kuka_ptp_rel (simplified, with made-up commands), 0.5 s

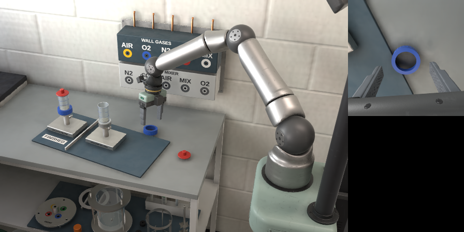R joints 55 57 43 82 -32 57 -157, 584 -259 914, 4 15 -99, -50 -85 -15, 79. Torso joints 564. Base. Camera 130 1151 1890, 21 -81 -54, -97 -25 1

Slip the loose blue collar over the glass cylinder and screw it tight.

PTP_REL {A1 -0.39, A2 1.03, A3 -0.57, A4 0.05, A5 -0.52, A6 -1.08, A7 0.21}
GRIP(74.6)
